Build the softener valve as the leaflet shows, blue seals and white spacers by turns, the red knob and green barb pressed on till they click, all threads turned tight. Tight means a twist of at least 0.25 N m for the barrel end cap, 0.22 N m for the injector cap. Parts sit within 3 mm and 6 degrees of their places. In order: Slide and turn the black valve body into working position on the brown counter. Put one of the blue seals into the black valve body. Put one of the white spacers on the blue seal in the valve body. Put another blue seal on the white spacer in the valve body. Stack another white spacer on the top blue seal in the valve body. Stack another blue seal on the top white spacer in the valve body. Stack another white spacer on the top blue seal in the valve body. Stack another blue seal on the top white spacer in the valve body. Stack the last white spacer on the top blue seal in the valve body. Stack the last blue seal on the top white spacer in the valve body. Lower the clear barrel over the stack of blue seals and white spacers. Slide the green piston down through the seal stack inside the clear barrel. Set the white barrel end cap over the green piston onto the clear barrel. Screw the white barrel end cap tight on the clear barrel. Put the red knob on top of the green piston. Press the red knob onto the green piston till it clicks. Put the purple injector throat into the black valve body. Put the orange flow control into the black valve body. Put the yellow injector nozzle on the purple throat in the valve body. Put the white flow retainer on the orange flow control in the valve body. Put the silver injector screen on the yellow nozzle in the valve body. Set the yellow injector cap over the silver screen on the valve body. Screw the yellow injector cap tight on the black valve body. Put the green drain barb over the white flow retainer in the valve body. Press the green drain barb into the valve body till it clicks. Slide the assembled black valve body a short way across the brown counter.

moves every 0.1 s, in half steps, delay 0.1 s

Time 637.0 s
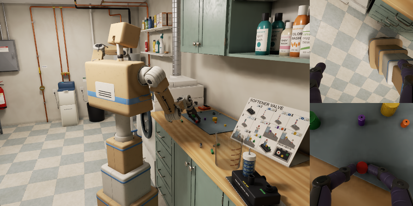C515 R579649680542584534564500423016t500484645i500517646e526606598 L439588744500600500573500432126t500575646i500426647e388511731

R504474483
R505476478502504499500
R506478474
R508480469500502500500
R511482462
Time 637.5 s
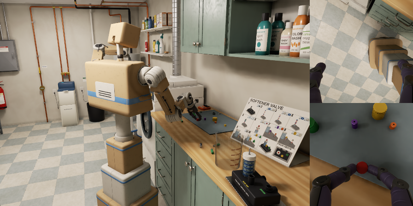C515 R580643675543584534562500422016t500484645i500517646e527607595 L439588744500600500573500432126t500575646i500426647e388511731

R513480453500502500500
R515476440
R520474427501498502500
R523472413501496502500
R526470400500494500500
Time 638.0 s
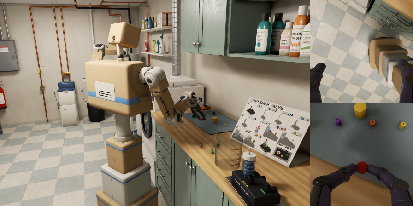C515 R584637660542584535562501422016t500484645i500517646e524610588 L439588744500600500573500432126t500575646i500426647e388511731

R529470397499492498500
R531470395498492499500
R529470395498494501500
R529472395
R529474395
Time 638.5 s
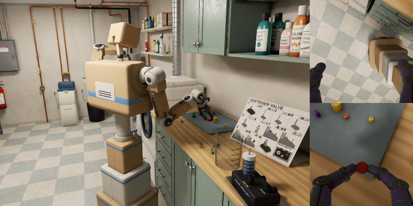C515 R591630633540584537567501426016t500484645i500517646e512613590 L439588744500600500573500432126t500575646i500426647e388511731

R529472395498506499500
R529470395498512501500e529490507
R529470397500518500500e536492497
R529470395500524500500e541498481
R527470398498528501500e540502465
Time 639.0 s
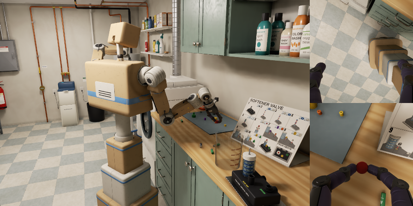C515 R599623606544584533560501420016t500484645i500517646e516610596 L439588744500600500573500432126t500575646i500426647e388511731

R526472402498532501500
R527472404500536500500
R524474411500538500500
R521476414498538501500
R520478418498538501500
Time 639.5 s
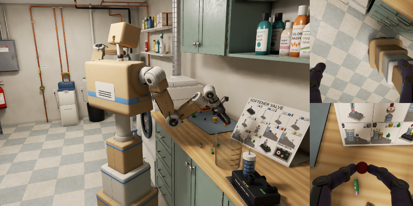C515 R606617580551584518532501405016t500484645i500517646e525610585 L439588744500600500573500432126t500575646i500426647e388511731

R519476423499538498500
R519478423499538498500
R519478421500536500500
R518476419500536500500
R517476415500538500500
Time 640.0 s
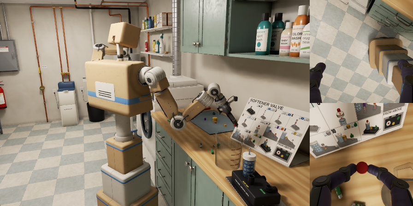C515 R612611559554584500499501400016t500484645i500517646e531609570 L439588744500600500573500432126t500575646i500426647e388511731

R514476410500538500500
R510474404500538500500
R501476401498534499500
R491478395498532499500
R481484395500530500500
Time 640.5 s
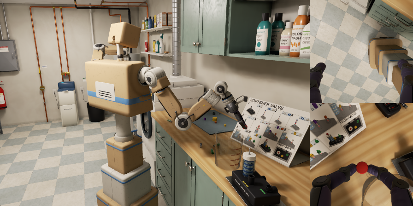C515 R614606534551584482466500406016t500484645i500517646e537604555 L440588744500600500573500432126t500575646i500426647e388511731

R473486395500528500500
R465488397498524501500
R459488397498520501500
R456488402498518501500
R453492405498518501500
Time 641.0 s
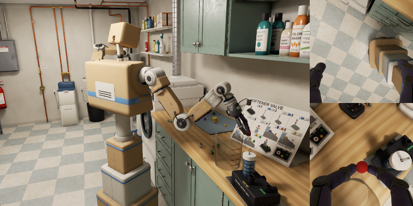C515 R606603506546584472446501416016t500484645i500517646e536601544 L440587744500600500573500432126t500575646i500426647e388511731

R453498407498518501500
R457506416498516501500
R468508440498512501500
R478508462498508501500
R489504482
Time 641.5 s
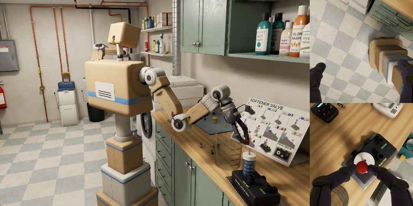C515 R597604486541584465436500423016t500484645i500517646e533600538 L440587744500600500573500432126t500575646i500426647e389511731

hold
R496498499
hold
R498498501
R503498497
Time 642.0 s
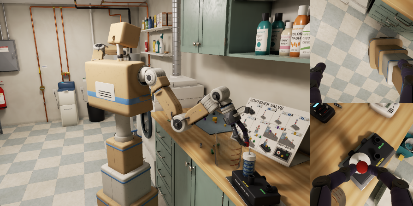C515 R596605484541584465435500424016t500484645i500517646e533600537 L440588744500600500573500432126t500575646i500426647e389511731

R507498494
R511500493
R513502493
R507504494
R501508498
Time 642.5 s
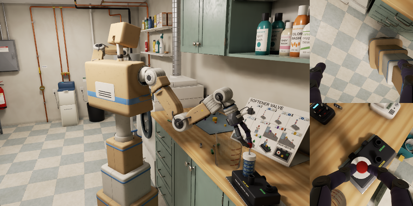C515 R599606483541584465435500424016t500484645i500517646e534599537 L440587744500600500573500432126t500575646i500426647e389511731

R498512501
R498512501
R498510499
R496506499
hold
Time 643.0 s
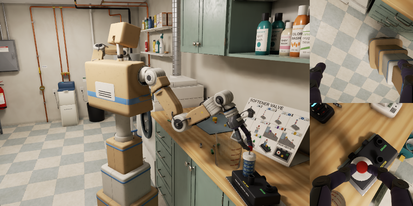C515 R599610482541584465435500424016t500485645i500517646e533600538 L440587744500600500573500432126t500575646i500426647e389511731

hold
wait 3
R494498502
hold
R494498502
hold
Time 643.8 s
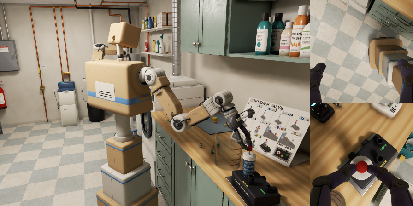C515 R599610483541584464435500424016t500484645i500517646e533600538 L440587744500600500573500432126t500575646i500426647e389511731

hold
Rt500507498i500490497
Rt500502499i500497499
R496496501t500499500i500501500
R496492501t500497500i500503500
R496484499
R498480499
R498482499t500498500
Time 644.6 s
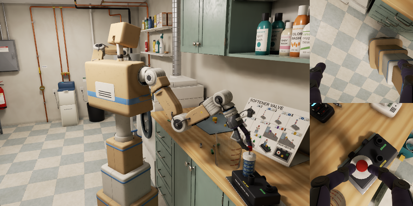C515 R598609483541584465435500424021t500482646i500519646e533600538 L440587744500600500573500432126t500575646i500426647e389511731

R498486501t500498500
R498490501t500498500
hold
hold
Ri500501500
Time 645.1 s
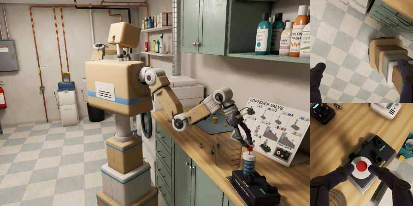C515 R599606483541584465435500424025t500479646i500520646e534599537 L440587744500600500573500432126t500575646i500426647e389511731

Rt500504501i500497501
hold
R496498499t500505500i500496500
Rt500506500i500495500
Rt500506500i500495500
R498500499t500505500i500495500
R498506499t500501500i500498500
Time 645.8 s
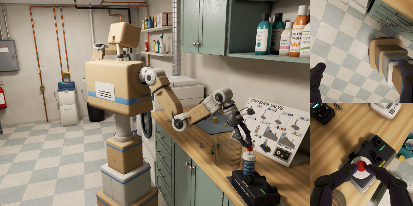C515 R598606483541584465435500424012t500487646i500515647e534599537 L440587744500600500573500432126t500575646i500426647e389511731

R499510498t500509496i500489495
R499514498t500515493i500480491
R501518498t500521490i500472485
R501522498t500524487i500466480
R503524495t500525486i500464478
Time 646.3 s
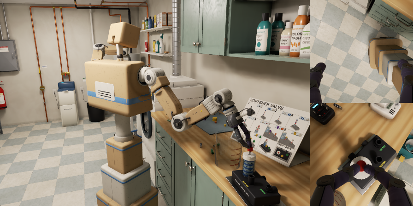C515 R599607483542583464435500424005t500490645i500512646e533599538 L439588744500600500573500432126t500575646i500426647e389511731

R503526495
R503528495
hold
hold
R503524495t500522488i500467481
R501518496t500509494i500483491
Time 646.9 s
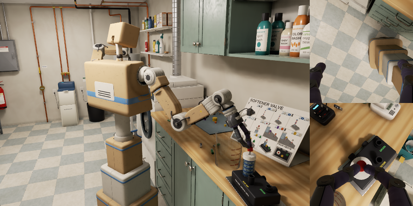C515 R599607483542583463435500424005t500490645i500512646e533600538 L439588744500600500573500432126t500575646i500426647e389511731

R499510496t500493499i500502499
R498502499t500487501i500510501
R496494501t500487502i500513502
R496488501t500487503i500513503
R496490501t500496501i500505501
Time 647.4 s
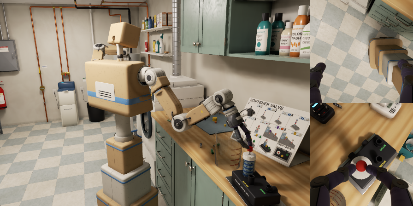C515 R599608483541584465435500424022t500480646i500518646e533599537 L440587744500600500573500432126t500575646i500426647e389511731

R496498501t500501500i500501500
R496508499i500498500
R498512499
R498510499
R498508501
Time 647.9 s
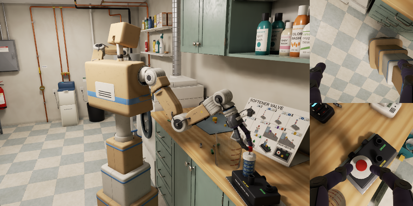C515 R598609483541584465435500424029t500477646i500523647e533600538 L440587744500600500573500432126t500575646i500426647e389511731

hold
hold
hold
Rt500506500i500494500
hold
Rt500506500i500494500
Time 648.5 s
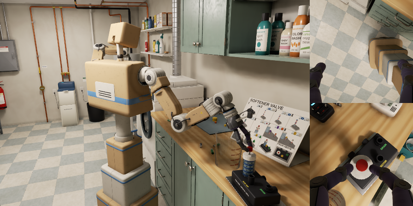C515 R598610483541584465435500424026t500478646i500521647e533600538 L440587744500600500573500432126t500575646i500426647e389511731

Rt500506500i500494500
Rt500503499i500496499
Rt500505497i500491496
Rt500507496i500488494
Rt500507497i500489495
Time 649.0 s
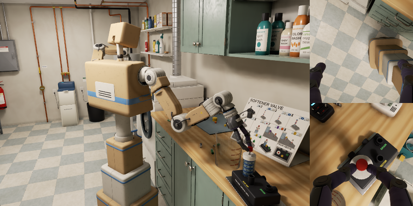C515 R598610483541584465435500424016t500484646i500516647e533600538 L440587744500600500573500432126t500575646i500426647e389511731

R496494499t500507498i500490497
R496490499
R498484499
R498478501
R498476501
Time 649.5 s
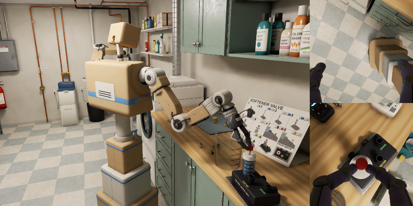C515 R598609483541584465435500424013t500485646i500515646e533600538 L440587744500600500573500432126t500575646i500426647e389511731

R498478499
R496484499
R496488499
hold
hold
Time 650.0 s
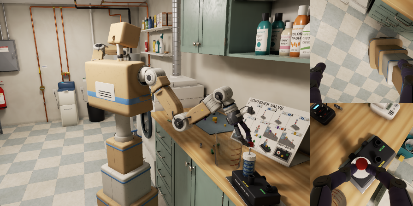C515 R598605483541584465435500424013t500485646i500515646e534598536 L440587744500600500573500432126t500575646i500426647e389511731

Rt500505498i500492497
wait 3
R498496501
hold
R498494501
hold
hold
R496496499
hold
hold
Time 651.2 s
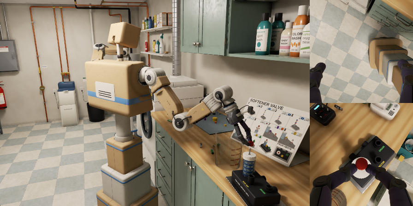C515 R598604483541584465435500424013t500485646i500515646e534598536 L440587744500600500573500432126t500575646i500426647e389511731

hold
R494500502
R493502504
R487502507
R483500513e493512514
R483498513e493512514
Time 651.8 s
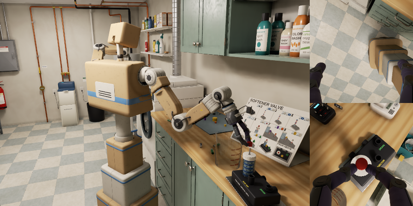C515 R597605484541584465435500424013t500485646i500515646e533599537 L440587744500600500573500432126t500575646i500426647e389511731

R486498510e494508508
Re496504501
hold
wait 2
R499496498
R501498496
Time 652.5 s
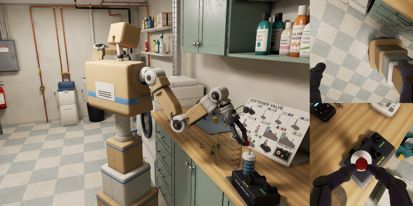C515 R595605486541584465435500424013t500485646i500515646e532601538 L440587744500600500573500432126t500575646i500426647e389511731

R506500492
R510502489
R510502489
R506502492
R502500493
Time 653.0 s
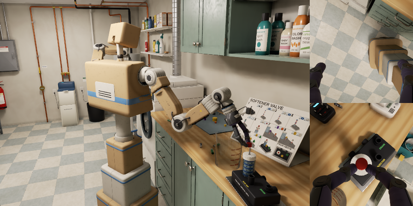C515 R597606484541584465435500424013t500485646i500515646e534600538 L440587744500600500573500432126t500575646i500426647e389511731

R499500496499500498500
hold
hold
hold
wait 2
R496500501
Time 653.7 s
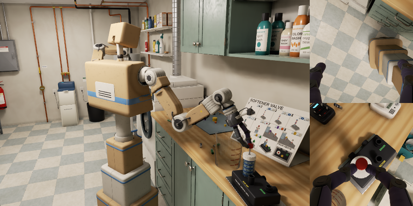C515 R598607483541584465435500424013t500485646i500515646e534600538 L440587744500600500573500432126t500575646i500426647e389511731

R496502501
R496504501
R498506499
R498506499
R496506501
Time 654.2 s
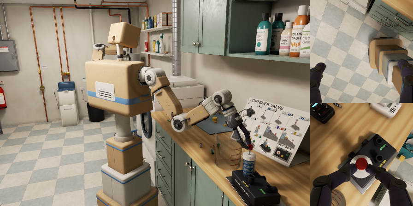C515 R598609483541584465435500424013t500485646i500515646e533600539 L440587744500600500573500432126t500575646i500426647e389511731

R496506501
hold
hold
R498498499
hold
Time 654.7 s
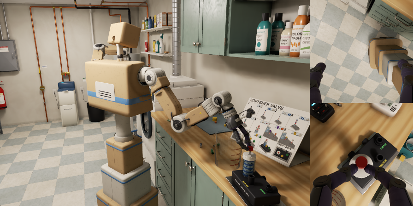C515 R598610483541584465435500424010t500486645i500513646e533601539 L440587744500600500573500432126t500575646i500426647e389511731

hold
Ri500494498
R498496499500498500500t500501500i500498500
Rt500499500i500501500
R498496499500500500500t500497500i500503500
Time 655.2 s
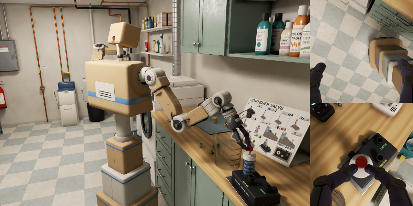C515 R598610483542584465436500424011t500486645i500514646e533601540 L440588744500600500573500432126t500575646i500426647e389511731

R499494498500502500500t500495500i500505500
R499492498t500493500i500507500
R499488498t500495500
R501484498
R503484495
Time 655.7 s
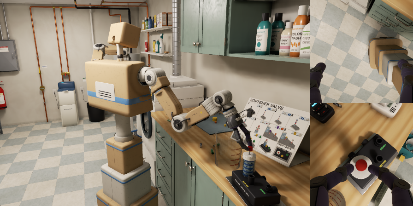C515 R598609483541584465435500424026t500478645i500520646e533600539 L440587744500600500573500432126t500575646i500426647e389511731

R503484495
R501486496
R499490498
Rt500500501
R498496501
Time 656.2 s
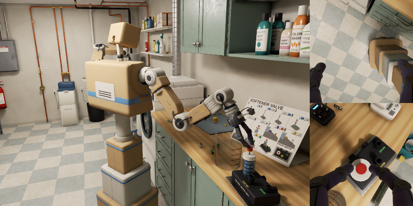C515 R600606482541584465435500424027t500478646i500521646e535598537 L440587744500600500573500432126t500575646i500426647e389511731

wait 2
Rt500506500i500496501
hold
Rt500506499i500495500
Rt500506500i500494500
R498498499t500505500i500494500
Rt500505500i500494500
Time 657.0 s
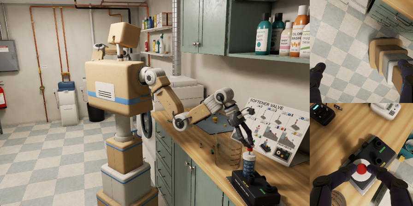C515 R600606482541584465435500424015t500485646i500516647e535598537 L440587744500600500573500432126t500575646i500426647e389511731

R498500499t500501499i500498499
R498504499t500509496i500487494
R498510499t500501500i500498499
R499514498t500509496i500485494
R501520498t500519490i500471484
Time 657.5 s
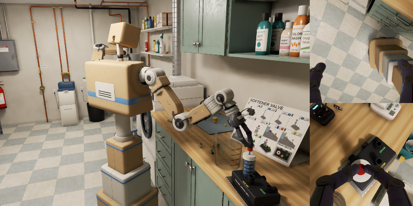C515 R600607482541584464435500424005t500490645i500511646e535598537 L439587744500600500573500432126t500575646i500426647e389511731

R501526498t500528483i500460473
R501528498
R501530496i500459472
hold
hold
